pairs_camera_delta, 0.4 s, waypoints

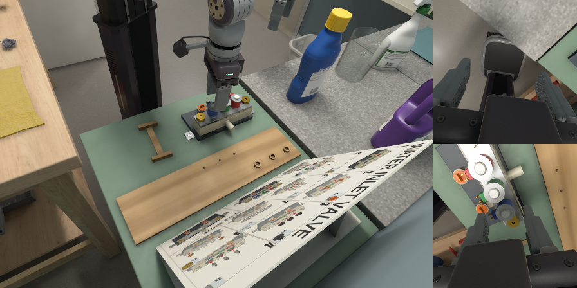R 0 -114 620, -11 60 79, 30 78 -55, 51. L 187 -371 749, -11 60 79, -49 66 -57, 94. Base. Camera 536, 11 -60 -79

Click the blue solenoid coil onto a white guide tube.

R: position x=-13 y=-65 z=-28 grip=+9 | L: position x=+0 y=-1 z=+0 rotation rx=-0.1 ry=+0.0 rz=+0.0 | base forward=+0 left=+0 turn_left=+0.1
